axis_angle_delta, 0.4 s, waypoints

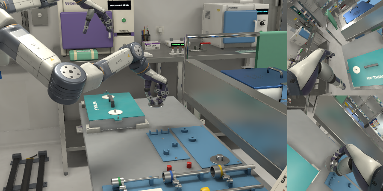R 618 -310 114, 0 0 -100, 100 -9 0, 14, tips 15 32 124, 24 59 125, 6 61 125, -10 42 56, -22 42 51. L 520 31 358, 0 0 -100, -100 0 0, 96, tips 15 12 123, 21 -106 124, 4 -106 125, -13 -107 122, -28 -104 102. Base. Camera -30 -1433 526, 45 85 -29, 88 -47 -1

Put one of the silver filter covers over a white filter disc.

right position: -2.9 15.2 0.1; rotation: 0.24 0.85 0.46 0.2; gripper: 0.0; thumb: 0.2 1.6 -0.5; index: -0.1 -0.8 -0.3; middle: -0.1 -0.8 -0.3; ring: 0.0 0.0 0.0; little: 0.1 -0.1 0.1
left position: 0.0 0.0 0.0; rotation: -0.82 -0.56 0.11 0.1
